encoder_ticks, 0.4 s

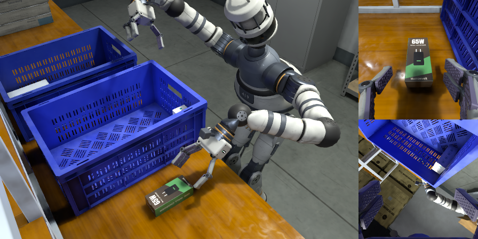R joints 160 31 74 56 -25 -74 101, 501 -82 1237, 31 79 -53, -80 -7 -59, 120. L joints 128 57 92 98 64 64 46, 610 291 1006, 81 -1 -58, -1 -100 0, 90. Torso joints 386. Camera 957 796 1763, -41 -63 -66, -82 57 -3
3863,2400,2894,2685,1764,1210,3192,120,3501,2697,3096,3163,2781,2774,2573,90,386

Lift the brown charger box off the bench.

3861,2400,2894,2687,1764,1211,3191,120,3422,2667,3098,3120,2712,2719,2595,51,387
